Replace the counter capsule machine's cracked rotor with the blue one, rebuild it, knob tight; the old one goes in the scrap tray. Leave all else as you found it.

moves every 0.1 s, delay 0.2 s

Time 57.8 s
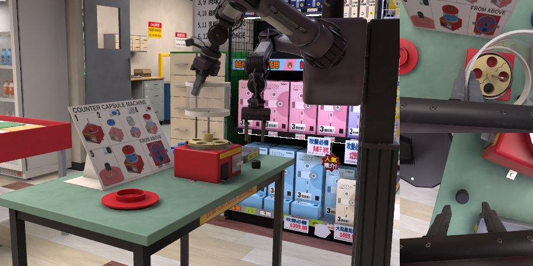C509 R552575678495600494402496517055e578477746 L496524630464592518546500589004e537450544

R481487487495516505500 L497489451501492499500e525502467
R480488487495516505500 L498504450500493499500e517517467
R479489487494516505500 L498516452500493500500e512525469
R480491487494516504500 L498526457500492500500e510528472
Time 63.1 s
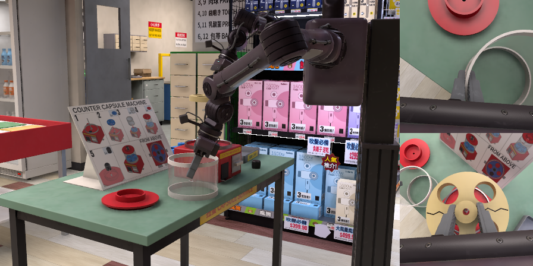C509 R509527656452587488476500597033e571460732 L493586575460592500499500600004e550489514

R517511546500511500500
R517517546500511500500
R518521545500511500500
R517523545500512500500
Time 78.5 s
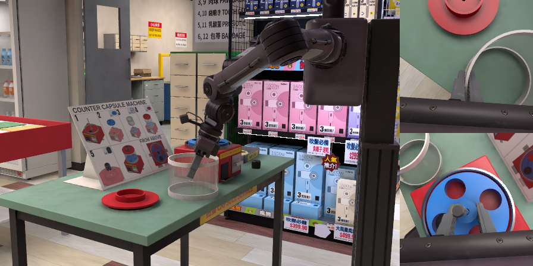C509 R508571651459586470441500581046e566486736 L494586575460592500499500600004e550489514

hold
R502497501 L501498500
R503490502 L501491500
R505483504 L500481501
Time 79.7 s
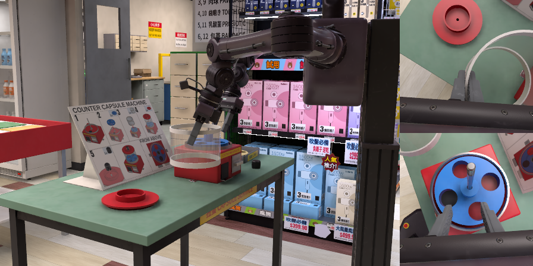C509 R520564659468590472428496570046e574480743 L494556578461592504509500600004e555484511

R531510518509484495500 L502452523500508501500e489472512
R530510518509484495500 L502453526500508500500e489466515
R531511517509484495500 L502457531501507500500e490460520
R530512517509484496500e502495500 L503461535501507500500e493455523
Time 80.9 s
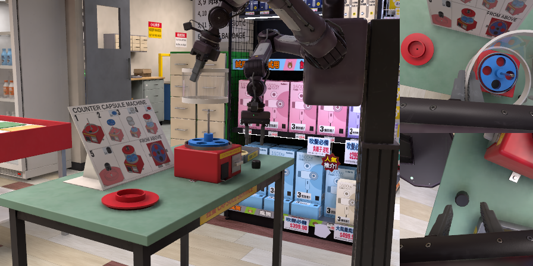C509 R555583680499600497400499505046e575480744 L495519625464592516542501591004e537449544

R502507501 L502541517501507500500e485512514
L502538509501505500500
L502532504501503500500
L502525501501502500500
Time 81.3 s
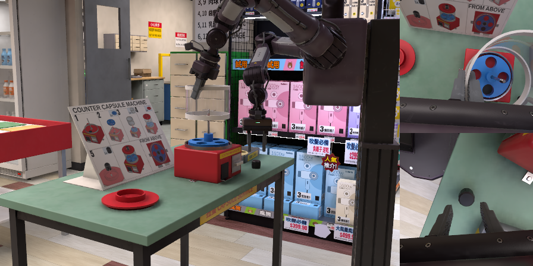C509 R556588681500600500400500500046e574482743 L496536636466592520551501586004e530453552

L502519500
L501513500501501500500
L501506500
hold
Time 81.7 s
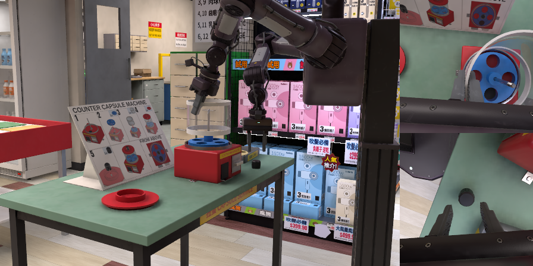C509 R557588681500600500400500500046e574482743 L496547637466592521553500585004e528457553

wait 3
R501500499
hold
R500499499
R500499499
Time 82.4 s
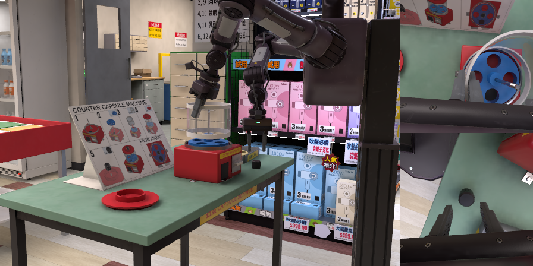C509 R557588681500600499400500500046e573482743 L496548637466592521554500584004e527458553

hold
hold
R501509500 L501503499
R502520500 L502509499
R502527500e491515494 L501512500
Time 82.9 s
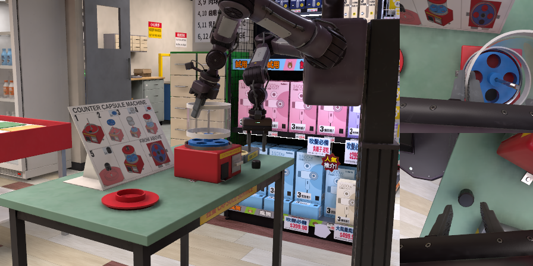C509 R556588680500600499400500500046e573483742 L496548637466592521554500584004e527459553

R501528500 L501512500
R501522500 L501511499
R501515500e500514500 L502511499
R501507500e501510500 L502509500501500500500e498505503
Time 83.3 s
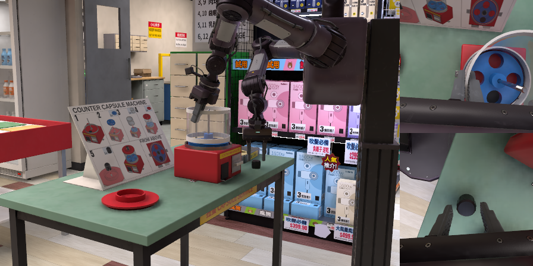C509 R556600681500600500400500500046e570489740 L496554637466592521554500584004e525461554

R501501500501500500500e499504500 L502508500
hold
hold
hold
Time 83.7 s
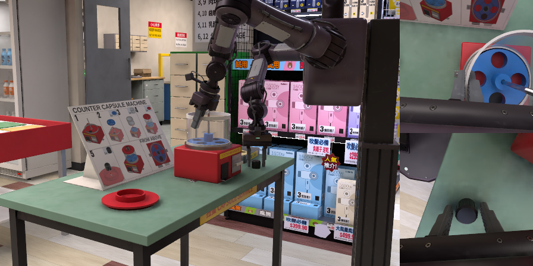C509 R556603681500600500400500500046e570492740 L496558637466592522554500584004e525463555

R501499500500500500480
hold
hold
hold
hold
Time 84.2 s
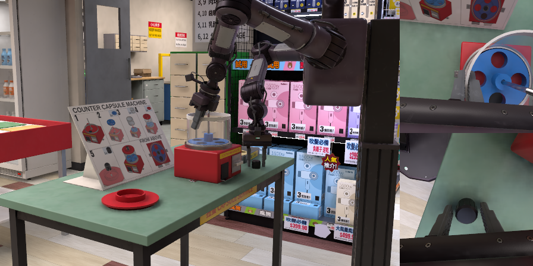C509 R557603681500600500400500500035e570492740 L496558637466592522554500584004e525463555

hold
R501500499500500500492
hold
hold
L501500500500500500526
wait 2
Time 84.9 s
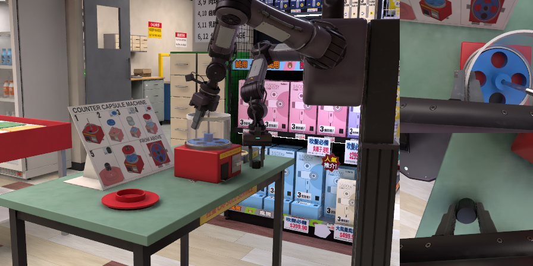C509 R557603681500600500400500500033e570492740 L496558637466592522554500584004e525463555

hold
L501500499
hold
L501498500
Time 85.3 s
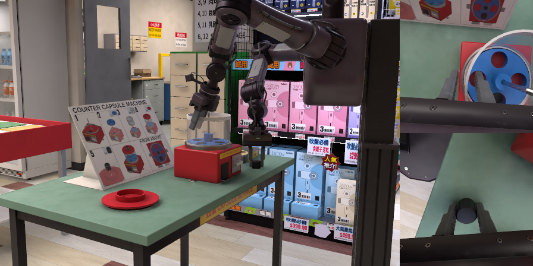C509 R557603681500600500400500500033e570492740 L496559637466592522554500584030e525463555

L501490500
L501480500
L501470499
L499465497500499500540
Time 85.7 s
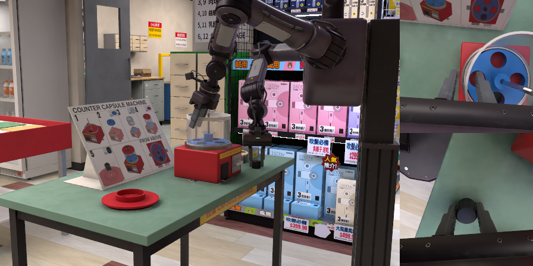C509 R557603681500600500400500500033e570492740 L496554637466592522554500584030e526461554

L494468490500497500540
L489476482500496500540e510491486
L483487472500494500540
L478498464500492501540
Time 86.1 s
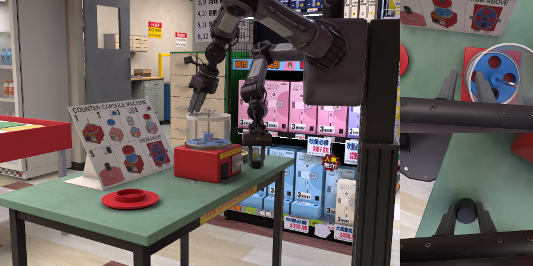C509 R557603681500600500400500500033e570492740 L493541632466592521551500586037e530456548

L474509459500490501540
L473515458500490501540
L475519459500490501530
L475521460500490501500e503522482
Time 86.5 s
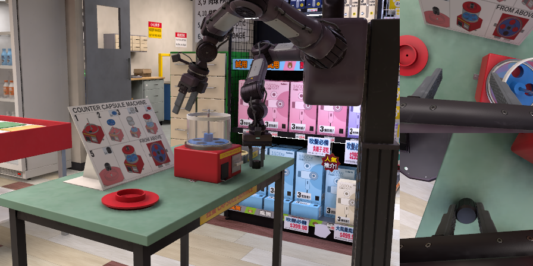C509 R557603680500600500400500500033e570492740 L482544615462591516538500592095e534461537

L476523461500490501500e502523485
L477525461500489501500e502525486
L477527462500489501500e501523490
L477529463500490501500
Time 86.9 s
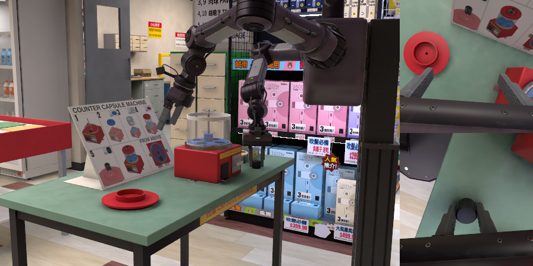C509 R557603680500600500400500500033e570492740 L471555597459591510523500597110e536471529

L478530465500490501500
L480531467500490501500e498518498
L482532470500490501500e496520500
L484532473500491501500e495515503
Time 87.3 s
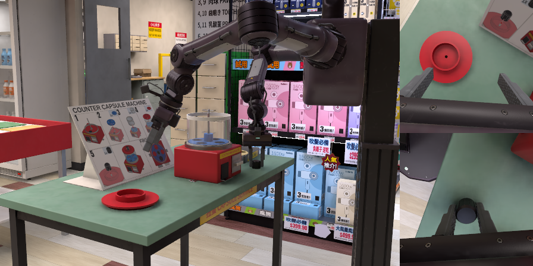C509 R557603680500600500400500500033e570492740 L461569581458591503507500600110e537479526

L488529480500494501500
R501500501 L492524487500496501500
L496517493500497501500
L499512497
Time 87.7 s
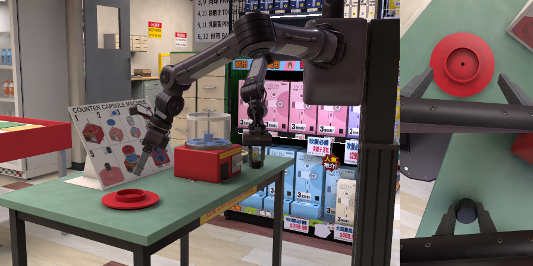C509 R556603680500600500400500500033e570492740 L455582571457590499497500600110e535485527

L501506500
hold
hold
hold
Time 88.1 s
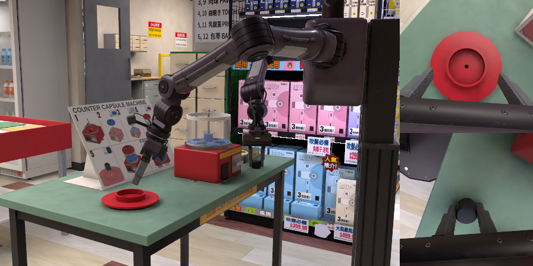C509 R556603680500600500400500500033e570492740 L454586570457590498496500600110e534486528

hold
hold
L501498501
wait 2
L502499501
hold
L499502501
L496507500
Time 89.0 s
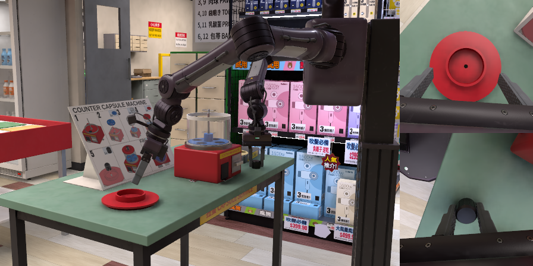C509 R556603680500600500400500500033e570492740 L454586570457590498496500600110e534486528

L493513500
L490518500
L491519501
L494518501
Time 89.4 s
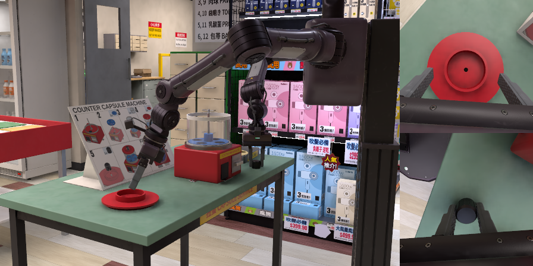C509 R556603680500600500400500500033e570492740 L451592570457590498495500600110e531489532

L497514500
L500510500e498512504
L501505500
L502502500
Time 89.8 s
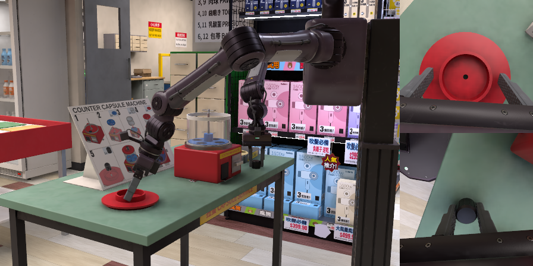C509 R556603680500600500400500500033e570492740 L449599570457590498496500600110e529493534

hold
hold
L501498500500500500470
hold
hold
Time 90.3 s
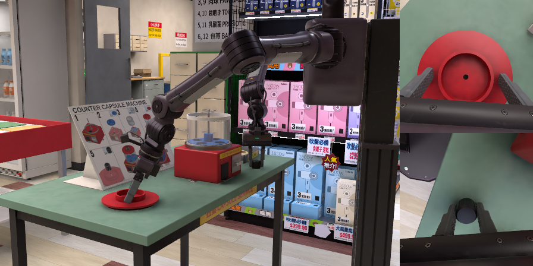C509 R556603680500600500400500500033e570492740 L449600570457590498496500600110e529494534

hold
hold
hold
L501494501
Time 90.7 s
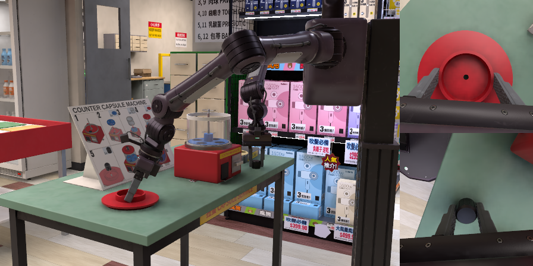C509 R556603680500600500400500500033e570492740 L449600570457590498496500600088e529494534

L501486501
L502475502500501501490
L505465504500502500500
L508458510500504500500
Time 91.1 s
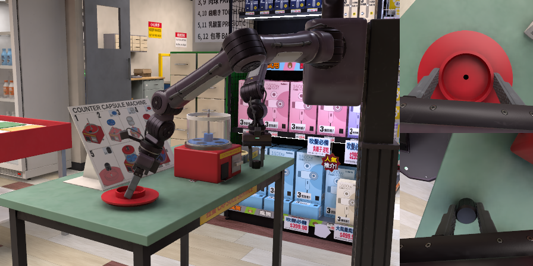C509 R556603680500600500400500500033e570492740 L449594570457590499496500600088e531492532

L512455517500507500500
L516455522499509500500
L518456525500510500500e504482497
L521459528500510500500e503483499
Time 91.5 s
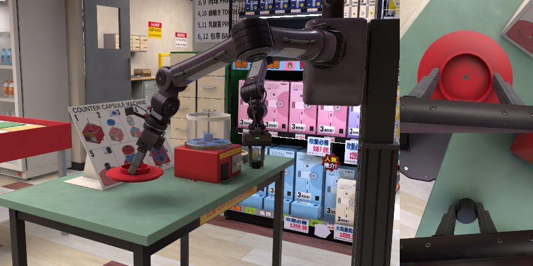C509 R556603680500600500400500500033e570492740 L454575577457590503506500600088e535485527

L523461531500509500500
L524464533500509500500
L525466534500510500500
L526468535500510500500
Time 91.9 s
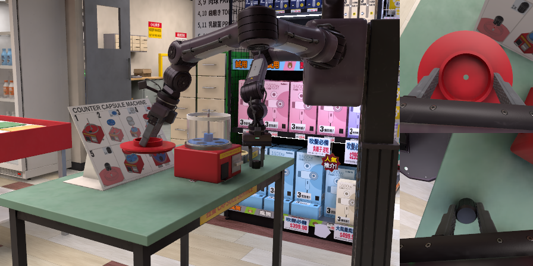C509 R556603680500600500400500500033e570492740 L463558590457590509520500598088e537479526

L527469536500510499500
L528471537500510500500
L529473538500510500500
L529475538500510500500e491483519
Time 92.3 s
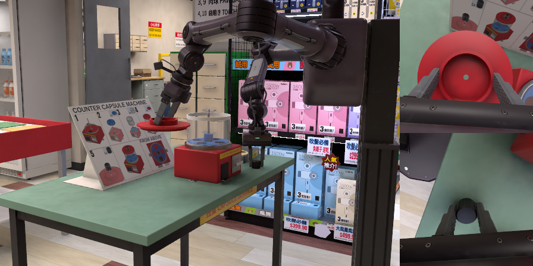C509 R556603680500600500400500500033e570492740 L474545606459590516535500594088e535474529

L529476538500510500500e491482521
L530478539500510500500e490485524
L530481540500510500500e490486525
L530483541500510500500e491485527
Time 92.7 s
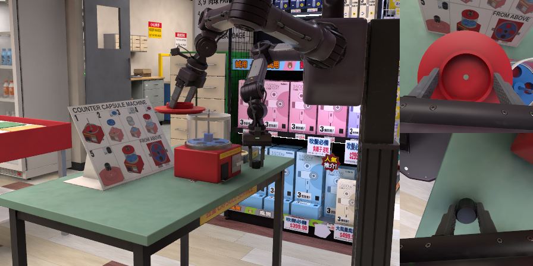C509 R556603680500600500400500500033e570492740 L487535623462590521549500587088e531466538

L532486541500510500500e493481531
L531492540500509500500e496478531
L529498537501508500500e495486530
L525506530501506500500e493496526
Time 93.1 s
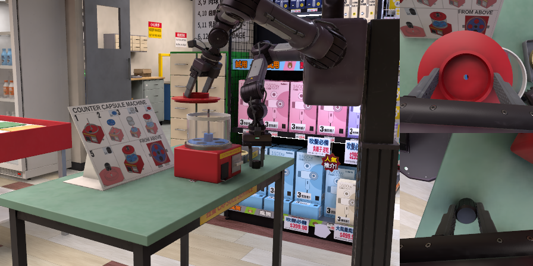C509 R556603681500600500400500500033e570492740 L500529641466590526562501579088e529458550

L518513522500504500500
L511516513500503500500
L505514505
L503509501
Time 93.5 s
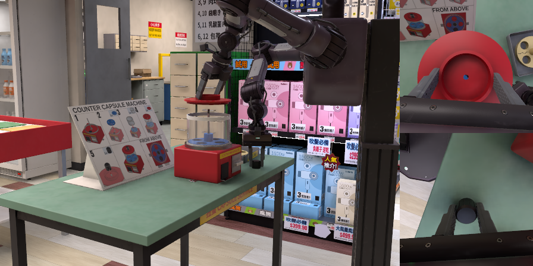C509 R557603681500600500400500500033e570492740 L508535652468590529567500574088e525457560

hold
L501500499
hold
hold
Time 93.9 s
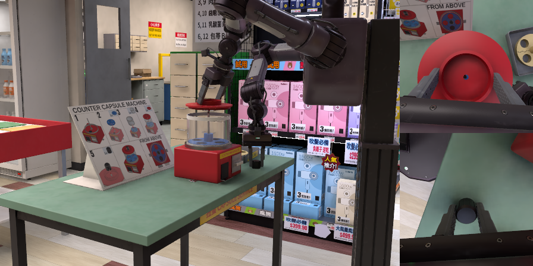C509 R557603681500600500400500500033e570492740 L508537653468590529567500574088e525459561

hold
hold
L500499498
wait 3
L502504500
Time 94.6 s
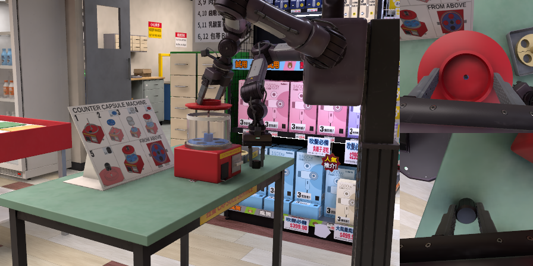C509 R557603681500600500400500500033e570492740 L508537652468590529567500574088e525459560

L502510500500500499500
L501512499
L501512499
L501511499
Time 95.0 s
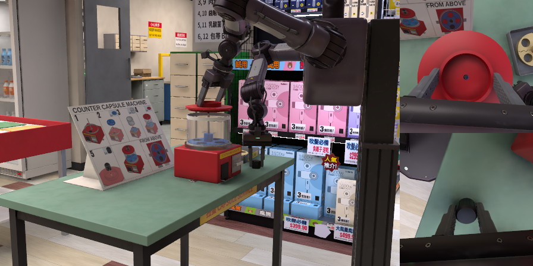C509 R557603681500600500400500500033e570492740 L508541652469590529567500574088e524461561

L501510499
L501505499
hold
hold
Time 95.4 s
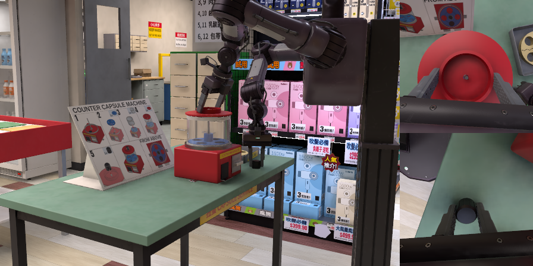C509 R557603681500600500400500500033e570492740 L508545652469590529567500574088e523463561

L501500500500500500518
hold
hold
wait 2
L501500499
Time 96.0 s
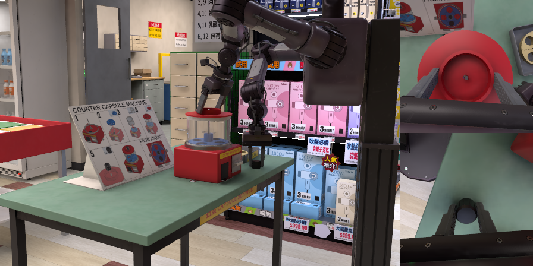C509 R557603681500600500400500500033e570492740 L508546652469590529567500574104e523463562

R501498499 L501498499
R501491499 L501492499
R500481500 L500485499
R500471500500498500500 L499484494
R500463498500497500500 L495487488500498500500
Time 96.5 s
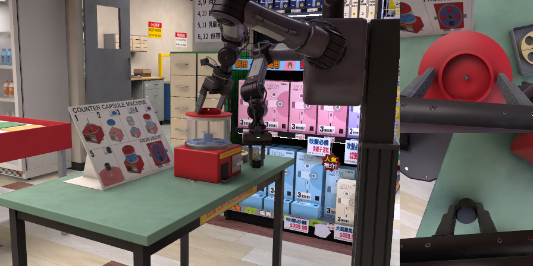C509 R556600681500600500400500500033e571489741 L508544652469590529567500574106e523462561

R498456497500495500500 L490490479500495500500e507495483
R496452496500493500500 L484491471500492500500
R493450494500492500500 L480492464500489500500
R490449493501491500500 L478493458500487500500
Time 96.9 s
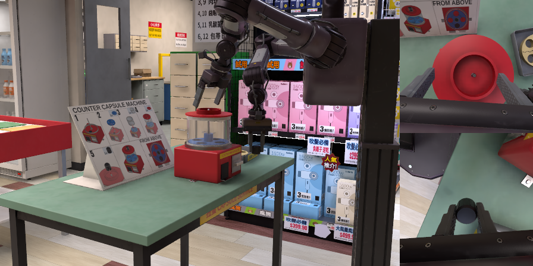C509 R555583680500600500400500494033e575478743 L504538645467590527563500577106e527460553

R486451491501491499500e501463489 L477493456500487500500
R483452489500491499500e502459484 L477494455500486500500
R479455486500491500500e500465482 L477494456499486500500
R474458484500491500500e497466477 L476494456499486500500
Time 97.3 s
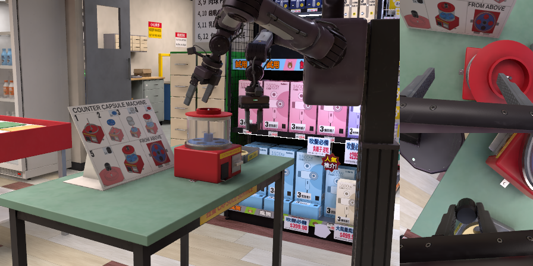C509 R550560677500600500402500480033e577462739 L494535627463590521547499588106e532463539

R470463482500491500500e493470473 L476495457500486500500e514500481
R466468479500491500500e488479471 L477495457500486500500e514497484
R462475477500492500500e482487468 L479495459499487501500e511501487
R460481476500492500500e480491465 L481496463499489501500e508504489
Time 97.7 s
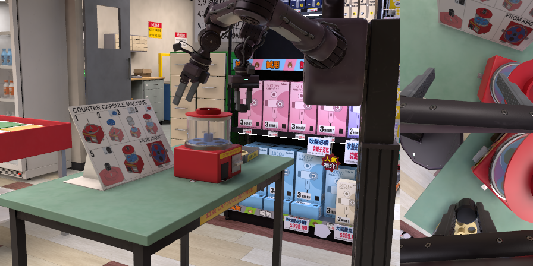C509 R538543669500600500406500467033e574450728 L483533607460591512527499596106e539463530

R460489477500492501500 L484497469499492500500
R462495478500492501500 L488497476500494500500
R468501482499494501500 L492497484500496500500
R475505486499497501500 L496497490
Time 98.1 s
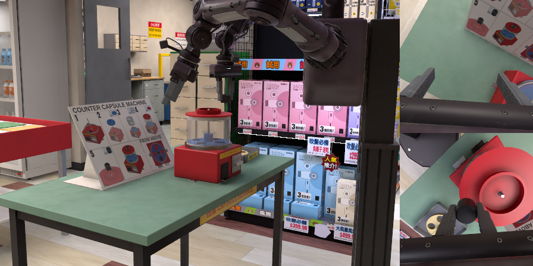C509 R519536658500600501411501455033e565447711 L475532591458591505512500599106e543466525

R484507491500498501500 L499498496
R492506495
R497504499
hold
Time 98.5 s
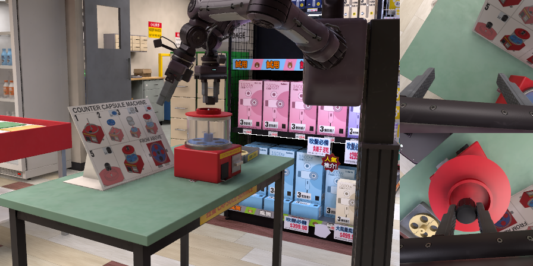C509 R509538652500600500413500450033e561449704 L473531587458591504510500600106e543466524

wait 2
R502499500
hold
R502499501 L502499501
L502498502
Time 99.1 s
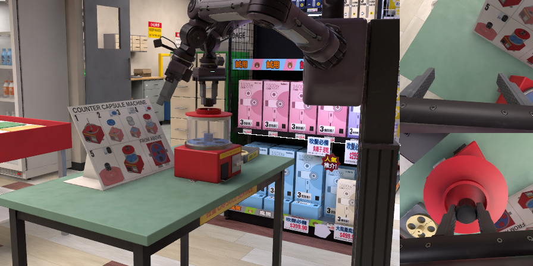C509 R509539651500600500413500451033e561449703 L473531587458591504510500600106e543466524

R502499502 L502498502
hold
hold
hold
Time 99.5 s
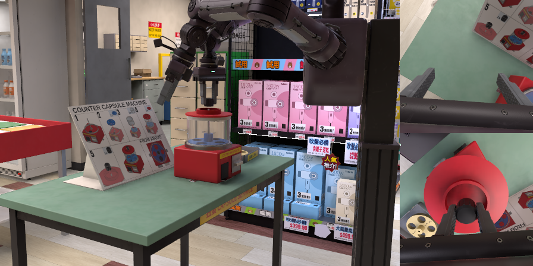C509 R509539652500600500413500451033e561449704 L473531588458591504510500600106e543466524

R502503500
R502507500
R502509501
R501509501
R501508501
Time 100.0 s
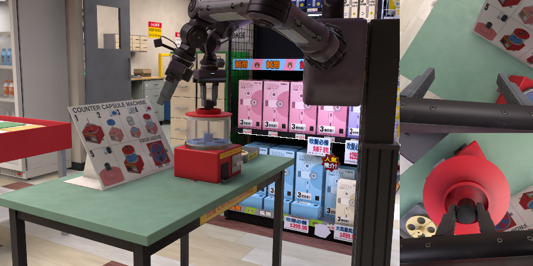C509 R509542652500600501413500451033e560451704 L473531587458591504510500600106e543466524

R502506500500504500500
R502502500500523500500
R502501500500543500500e495509502
R502500500500553500500e497505500
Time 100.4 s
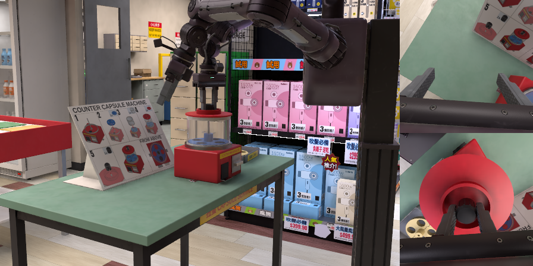C509 R509544652500600501407500464033e559453704 L473531588458591504510500600106e543466524

R502500500500555500500e499501499
R502500500500554500500e499502499
R502500500500554501500e499501498
R502500500500554501500e499501498
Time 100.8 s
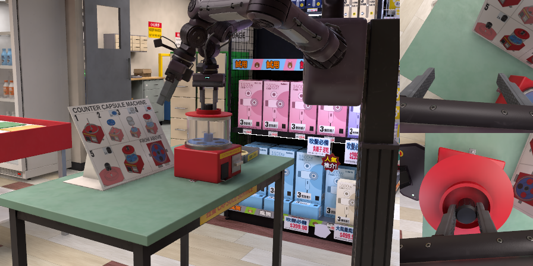C509 R509544652500600500410500544033e558454705 L473531587458591504510500600106e543466524

R502500500500554501500e499501498
R502500500500553501500e499500497
R502500500500554500500e498502498
R502500500500554500500e498502498
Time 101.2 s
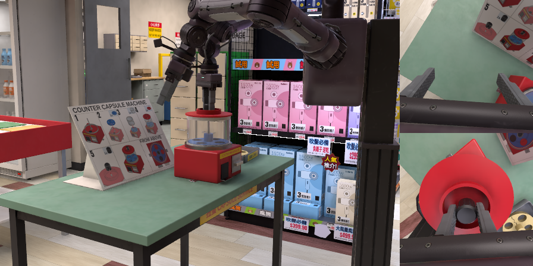C509 R509544652500600500473500596033e558454705 L473531588458591504510500600106e543466524

R502500500500554500500e498503498
R502500500501554500500e499501497
R502500500501554500500e498501497
R502500500500553500500e498501497
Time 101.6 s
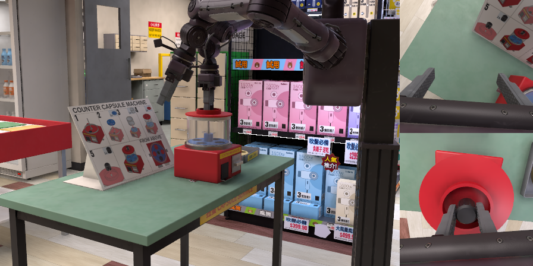C509 R509544652500600500553500585033e558454705 L473531588458591504510500600106e543466524

R502500500500554500500e499500496
R502500500501554500500e498502497
R502500500500554500500e498501497
R502500500500554500500e499500497
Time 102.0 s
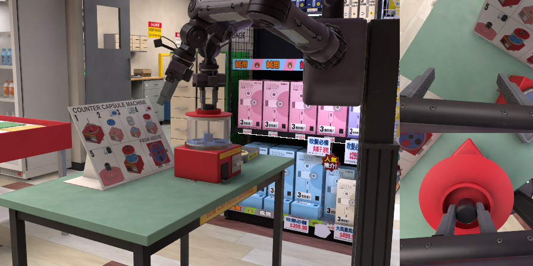C509 R509544652500600500598500518033e558454705 L473531587458591504510500600106e543466524

R502500500500554500500e499501497
R502500500500554500500e498504499
R502500500500554500500e498503499
R502500500500554500500e499500498
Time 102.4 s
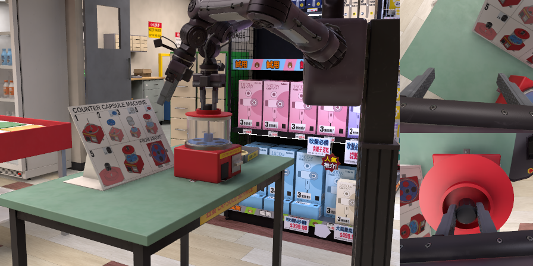C509 R509544652500600500579500439033e558454705 L473531587458591504510500600106e543466524

R502500500500553500500e498502498
R502500500500548500500
R502500500500539500500
R502500500500523500500
